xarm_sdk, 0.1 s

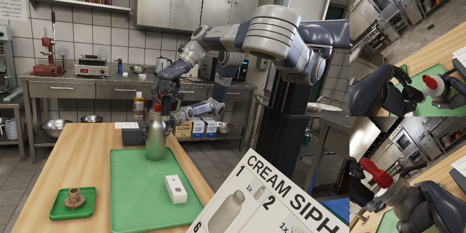R 482 22 957, 28 94 -18, 96 -28 2, 63, tips 15 10 124, 21 92 126, 5 84 125, -13 89 121, -27 97 106. L 465 52 1092, 0 -1 -100, -99 -14 0, 38, tips 15 -20 124, 24 -73 125, 6 -73 125, -10 -40 66, -22 -39 59. Base. Camera 664 758 1266, -30 -90 -30, -95 29 9
right.set_servo_cartesian([481.6, 21.6, 957.1, 174.2, -79.7, 79.5])
right.set_gripper_position(556)
right.move_thumb(15.2, 9.9, 124.3)
right.move_index(21.2, 91.8, 126.0)
right.move_middle(4.6, 83.6, 124.8)
right.move_ring(-12.9, 88.6, 121.3)
right.move_little(-27.3, 96.8, 106.2)
left.set_servo_cartesian([464.7, 52.3, 1091.8, -180.0, -0.5, -81.9])
left.set_gripper_position(334)
left.move_thumb(14.7, -20.4, 124.3)
left.move_index(23.6, -73.1, 125.0)
left.move_middle(6.1, -73.0, 124.9)
left.move_ring(-9.8, -40.2, 65.8)
left.move_little(-21.5, -39.4, 59.3)
base.move(0.0, 0.0, 0.0)

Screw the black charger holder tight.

right.set_servo_cartesian([481.6, 21.6, 954.6, 179.9, -80.0, 74.0])
right.set_gripper_position(421)
right.move_thumb(12.9, 35.9, 122.1)
right.move_index(21.0, 84.4, 127.0)
right.move_middle(4.5, 82.5, 124.7)
right.move_ring(-13.0, 88.4, 121.4)
right.move_little(-26.6, 86.6, 109.3)
left.set_servo_cartesian([465.2, 52.8, 1091.1, -180.3, -0.1, -54.9])
left.set_gripper_position(332)
left.move_thumb(14.7, -20.6, 124.3)
left.move_index(23.4, -72.2, 125.0)
left.move_middle(6.1, -72.4, 124.9)
left.move_ring(-9.8, -40.3, 66.1)
left.move_little(-21.4, -39.5, 59.3)
